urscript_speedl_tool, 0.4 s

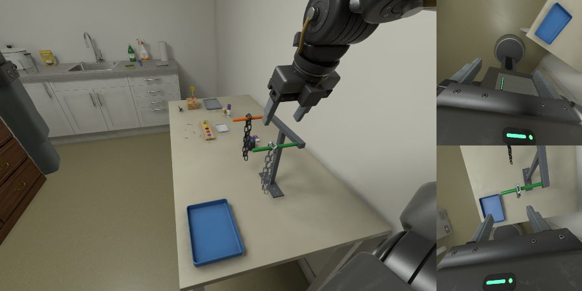R 148 194 387, -9 93 36, 97 0 24, 70. L -198 99 93, 0 100 0, 87 0 50, 110. Base. Head -30 35. Camera 1447, 0 58 82, 100 0 0

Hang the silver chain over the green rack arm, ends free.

halt
